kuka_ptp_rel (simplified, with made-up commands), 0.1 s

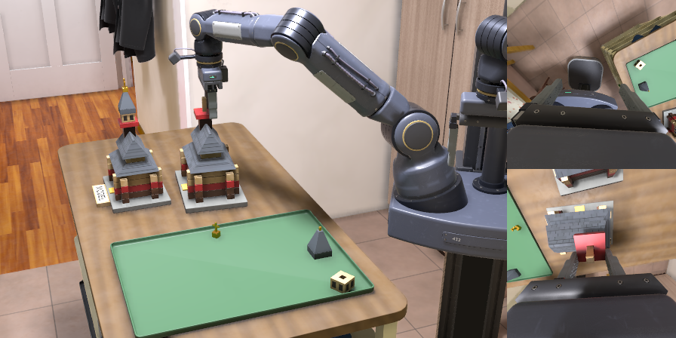R joints 69 30 -65 63 39 85 -60, -50 -711 217, 0 0 -100, -90 -44 0, 50. L joints -48 30 -1 80 -13 86 50, 373 -58 319, 0 0 -100, 0 -100 0, 110. Torso joints 578. Base. Camera 1584 -169 838, -88 -23 -42, -25 97 -1

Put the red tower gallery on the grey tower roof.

R: PTP_REL {A1 0.02, A2 -0.01, A3 0.01, A4 0.02, A5 0.01, A6 -0.03, A7 -0.05}
R: GRIP(62.5)
